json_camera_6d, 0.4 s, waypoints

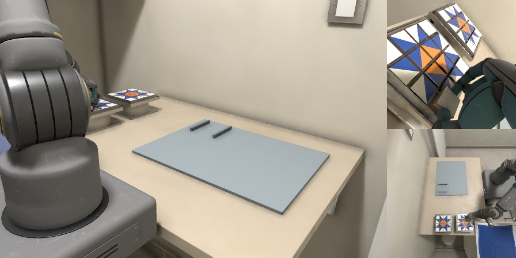R -304 -55 875, -4 93 36, 61 -27 75, 13, tips 15 22 91, 14 56 92, 5 38 53. Base. Camera 346, 3 -93 -36
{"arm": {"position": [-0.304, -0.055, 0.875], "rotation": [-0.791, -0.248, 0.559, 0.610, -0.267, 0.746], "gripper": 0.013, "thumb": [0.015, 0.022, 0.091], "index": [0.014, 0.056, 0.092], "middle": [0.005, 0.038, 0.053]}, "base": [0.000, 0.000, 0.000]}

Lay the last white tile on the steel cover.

{"arm": {"position": [-0.303, -0.049, 0.876], "rotation": [-0.792, -0.247, 0.559, 0.610, -0.267, 0.746], "gripper": 0.012, "thumb": [0.015, 0.021, 0.091], "index": [0.014, 0.057, 0.092], "middle": [0.005, 0.038, 0.053]}, "base": [0.001, 0.001, -0.001]}
